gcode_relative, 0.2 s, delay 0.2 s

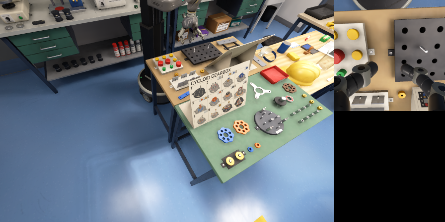R 383 -121 981, 0 0 -100, 48 88 0, 40, tips 0 -33 176, 30 124 157, 0 30 178, -30 124 157. Base. Camera 908 -1034 1588, -32 43 -84, 77 64 4

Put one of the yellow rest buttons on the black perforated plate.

G91 G1 X-28.4 Y-27.1 Z-24.2 A-0.1 B0.1 C-15.2 S39.9
